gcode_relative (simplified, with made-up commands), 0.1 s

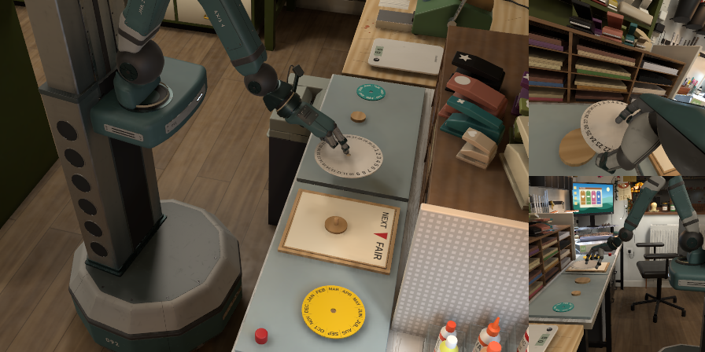R 551 44 90, 34 37 -87, 88 -46 15, 41, tips 15 8 124, 15 84 126, 6 44 64. Camera 853 -1060 1002, -30 68 -67, 92 40 0

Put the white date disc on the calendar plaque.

G91 G1 X5.6 Y-21.5 Z-0.4 A0.5 B-0.3 C-2.8 S26.6
